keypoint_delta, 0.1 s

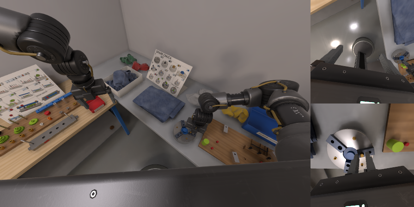R 243 670 266, 0 100 0, 90 0 -44, 20. L -259 391 293, 0 100 0, 96 0 28, 110. Base. Camera 760, 0 80 60, 100 0 0

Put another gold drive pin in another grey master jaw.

R505477502496499501504499497 L500500500 B500500500
